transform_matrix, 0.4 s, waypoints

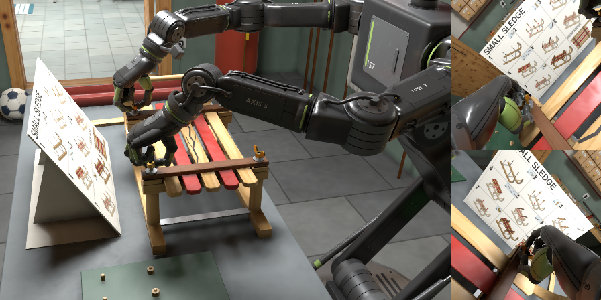R 691 -136 161, -1 -1 -100, 98 21 -1, 3, tips 18 32 106, 20 57 109, 7 44 69, -10 40 61, -21 40 54. L 687 146 163, 0 -1 -100, -96 29 0, 3, tips 18 -33 106, 18 -59 108, 6 -44 68, -10 -40 61, -21 -40 55. Base. Camera 791 1019 703, -25 -83 -49, -96 26 4
right matrix: -0.209 0.978 -0.010 0.691 0.978 0.209 -0.014 -0.136 -0.012 -0.013 -1.000 0.161; gripper: 0.003; thumb: 0.018 0.032 0.106; index: 0.020 0.057 0.109; middle: 0.007 0.044 0.069; ring: -0.010 0.040 0.061; little: -0.021 0.040 0.054
left matrix: -0.289 -0.957 -0.002 0.687 -0.957 0.289 -0.005 0.146 0.006 0.001 -1.000 0.163; gripper: 0.003; thumb: 0.018 -0.033 0.106; index: 0.018 -0.059 0.108; middle: 0.006 -0.044 0.068; ring: -0.010 -0.040 0.061; little: -0.021 -0.040 0.055
base: 0.000 0.000 0.000

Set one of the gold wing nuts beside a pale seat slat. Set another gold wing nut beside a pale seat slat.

right matrix: -0.209 0.978 -0.010 0.691 0.978 0.208 -0.014 -0.135 -0.012 -0.013 -1.000 0.178; gripper: 0.000; thumb: 0.018 0.035 0.104; index: 0.020 0.050 0.105; middle: 0.007 0.044 0.065; ring: -0.010 0.041 0.057; little: -0.021 0.040 0.052
left matrix: -0.289 -0.957 -0.003 0.687 -0.957 0.289 -0.006 0.146 0.006 0.001 -1.000 0.179; gripper: 0.000; thumb: 0.018 -0.038 0.103; index: 0.019 -0.051 0.105; middle: 0.006 -0.044 0.064; ring: -0.009 -0.041 0.057; little: -0.021 -0.041 0.052
